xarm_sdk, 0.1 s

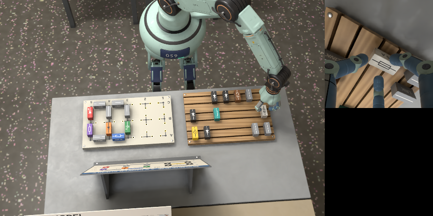R 397 378 850, -1 0 -100, 100 0 -1, 39, tips 0 -28 147, 24 14 147, -24 13 146. Base. Camera 1230 -128 2478, -46 2 -89, 7 100 -1
arm.set_servo_cartesian([397.5, 378.0, 850.4, -179.5, 0.2, 90.3])
arm.set_gripper_position(233)
arm.move_thumb(0.0, -27.5, 146.6)
arm.move_index(23.6, 14.0, 146.7)
arm.move_middle(-23.9, 13.3, 146.3)
base.move(0.0, 0.0, 0.0)

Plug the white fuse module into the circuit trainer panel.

arm.set_servo_cartesian([397.5, 378.1, 837.8, -179.5, 0.2, 89.9])
arm.set_gripper_position(222)
arm.move_thumb(0.0, -24.5, 146.6)
arm.move_index(21.1, 12.6, 146.6)
arm.move_middle(-21.6, 12.3, 146.3)
base.move(0.2, 0.0, 0.0)
